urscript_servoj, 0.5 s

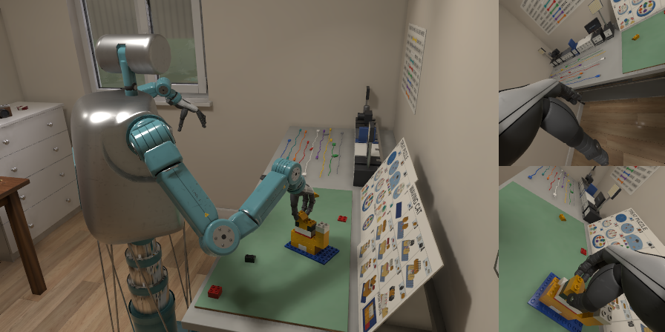R joints 22 34 -10 109 41 -80 1, 488 -272 142, -1 2 -100, 94 35 0, 32, tips 15 22 124, 24 69 126, 7 69 125. L joints -52 69 67 130 73 -69 22, 350 446 277, 0 0 -100, -100 0 0, 96, tips 15 12 123, 21 -106 124, 4 -106 125. Torso joints 383. Base. Camera -121 -1202 781, 38 84 -39, 90 -43 -3
servoj([0.3835, 0.5858, -0.1771, 1.9094, 0.7135, -1.4048, 0.0201]) # right
rq_move(170) # right
set_thumb([0.015, 0.022, 0.124]) # right
set_index([0.024, 0.069, 0.126]) # right
set_middle([0.007, 0.069, 0.125]) # right
servoj([-0.9057, 1.1993, 1.1624, 2.2713, 1.2793, -1.2115, 0.3779]) # left
rq_move(0) # left
set_thumb([0.015, 0.012, 0.123]) # left
set_index([0.021, -0.106, 0.124]) # left
set_middle([0.004, -0.106, 0.125]) # left
set_torso([0.383])
set_base([0.000, 0.000, 0.0000])

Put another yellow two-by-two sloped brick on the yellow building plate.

servoj([0.4327, 0.5644, -0.1810, 1.9827, 0.6153, -1.5206, 0.1980]) # right
rq_move(136) # right
set_thumb([0.015, 0.016, 0.124]) # right
set_index([0.024, 0.077, 0.126]) # right
set_middle([0.007, 0.077, 0.125]) # right
set_base([0.000, 0.000, -0.0001])
